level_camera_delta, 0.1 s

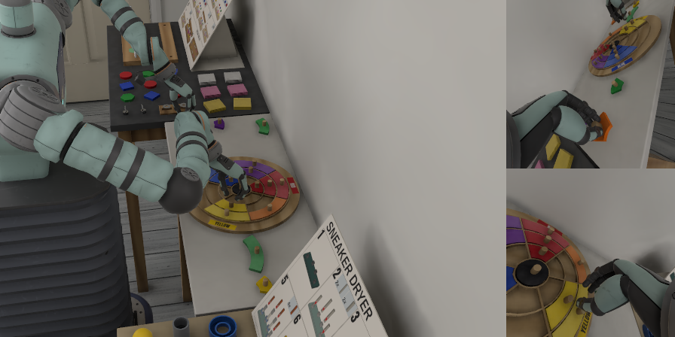R -25 984 1184, 1 100 -4, 93 -3 -37, 18, tips 13 24 105, 20 55 106, 5 55 105. L -179 978 1546, 1 100 0, -95 1 30, 5, tips 13 -29 104, 20 -47 106, 6 -47 105. Base. Camera 1051, 2 61 79, 100 -3 0

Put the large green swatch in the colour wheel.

R508499481501501500501t500500500i500501500 L527499459500516497495t500495498i499503499m500503498 B500500500
